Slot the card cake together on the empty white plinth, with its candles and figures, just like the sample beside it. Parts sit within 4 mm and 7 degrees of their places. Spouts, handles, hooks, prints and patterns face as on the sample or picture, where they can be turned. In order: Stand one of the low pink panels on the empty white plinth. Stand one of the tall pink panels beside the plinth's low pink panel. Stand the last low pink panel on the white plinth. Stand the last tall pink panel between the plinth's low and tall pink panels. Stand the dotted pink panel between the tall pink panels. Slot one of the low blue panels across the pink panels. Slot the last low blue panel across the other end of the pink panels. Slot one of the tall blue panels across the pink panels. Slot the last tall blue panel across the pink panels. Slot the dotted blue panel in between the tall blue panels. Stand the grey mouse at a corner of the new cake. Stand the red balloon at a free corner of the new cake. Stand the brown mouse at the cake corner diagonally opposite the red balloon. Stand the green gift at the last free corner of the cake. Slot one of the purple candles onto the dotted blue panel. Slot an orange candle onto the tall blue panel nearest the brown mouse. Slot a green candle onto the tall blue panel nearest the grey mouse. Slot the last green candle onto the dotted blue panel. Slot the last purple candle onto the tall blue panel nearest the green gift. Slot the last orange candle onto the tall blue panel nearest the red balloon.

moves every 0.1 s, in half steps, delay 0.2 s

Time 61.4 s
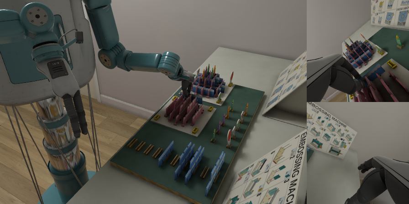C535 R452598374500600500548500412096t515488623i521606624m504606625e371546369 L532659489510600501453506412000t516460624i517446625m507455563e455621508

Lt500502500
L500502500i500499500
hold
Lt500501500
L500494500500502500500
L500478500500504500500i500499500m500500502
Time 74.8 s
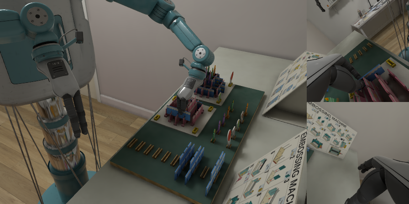C535 R452598374500600500548500412096t515488623i521606624m504606625e371546369 L524659460492600500549503587000t515459624i516446625m506455563e506582531

L500508500
L500512500
L500512500
L500512500
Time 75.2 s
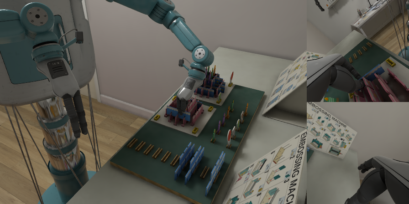C535 R452598374500600500548500412096t515488623i521606624m504606625e371546369 L524660460493600501549503587000t515459624i516446625m506455563e506582531

L500512500
L499514502502498501500
L500514500
L500512500
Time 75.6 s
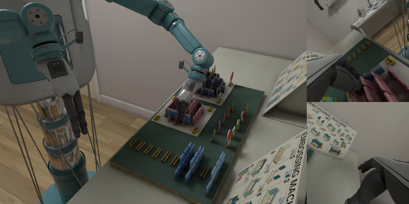C535 R452598374500600500548500412096t515488623i521606624m504606625e371546369 L524662460493600501549503587000t515459624i516446625m506455563e505584530

L500512500
L500514500
L500514500
L500510500
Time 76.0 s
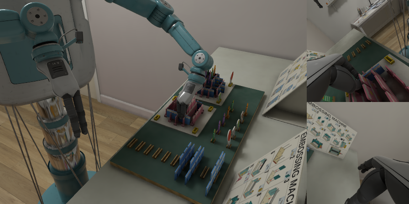C535 R452598374500600500548500412096t515488623i521606624m504606625e371546369 L524664460493600501548502588000t515459624i516446625m506455563e504586529

hold
L500502500
hold
hold
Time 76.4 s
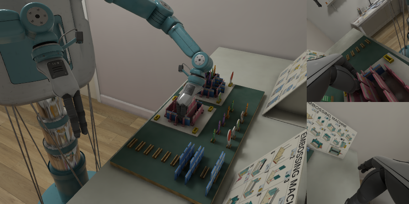C535 R452598374500600500548500412096t515488623i521606624m504606625e371546369 L524666460493600501548502588000t516459624i516446625m506455563e504587528

hold
Lt500496499i501504499
Lt501500500i500501500
Lt500501500i500499500
Lt500502500i500498500
Lt500502500
Li500498500
hold
Li499500500
L500492500i500501500
L500478500
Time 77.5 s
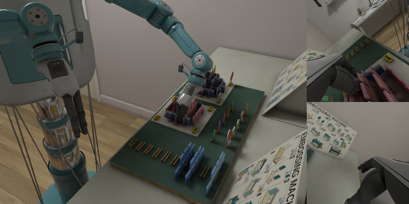C535 R452598374500600500548500412096t515488623i521606624m504606625e371546369 L524666460493600501548502588000t515462624i516443625m506455563e504587528

L500460500t500502500m500500501e514466515
L502442501m500500502
L500442494500496500500t500502500
L500460481500486500500i500499500m500500502
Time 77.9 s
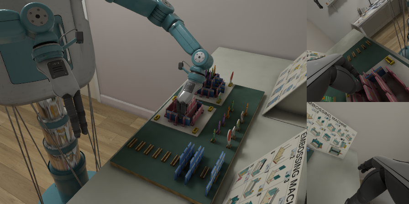C535 R452598374500600500548500412096t515488623i521606624m504606625e371546369 L524662460493600501548502588000t515462624i516444625m506455563e505583530

L497480461500468500500t500501500i499498500m500502505
L500490441501452498500m500501504
L499494429503442497500m500501507
L497496424503438497500
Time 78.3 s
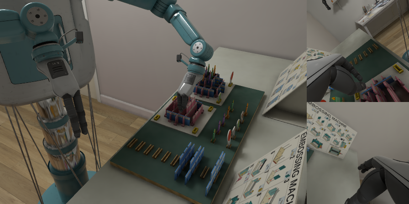C535 R452598374500600500548500412096t515488623i521606624m504606625e371546369 L524653456493600501538502592000t515464624i516443625m507456566e508576532

L495496423501438498500m500500505
L495498423499438497500e481558473
L497498424499436497500
L499498422501434496500
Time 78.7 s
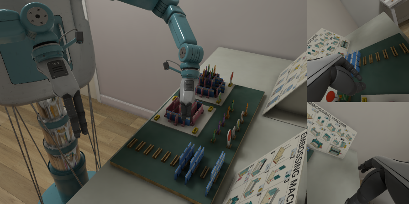C535 R452598374500600500548500412096t515488623i521606624m504606625e371546369 L523652441495600501498499600000t515464624i516442625m507457573e510577528

L499498422501434496500
L501500423501436496500
L499500424501436496500
L498502426503436497500
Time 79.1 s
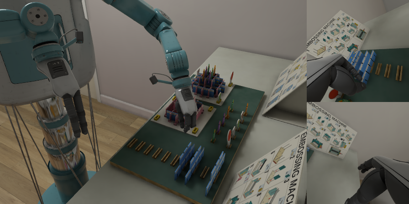C535 R452598374500600500548500412096t515488623i521606624m504606625e371546369 L523652425497600499454499589000t515464624i516442625m507457574e501596518

L497504434503444497500
L497506449503456497500
L497508470503474499500
L500504487501488498500
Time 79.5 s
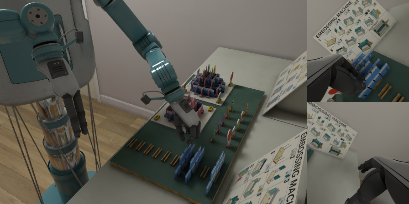C535 R452598374500600500548500412096t515488623i521606624m504606625e371546369 L522652409499600499421500562000t515464624i516442625m507457574e491609497

L501502498
L499502502500500500500
hold
hold
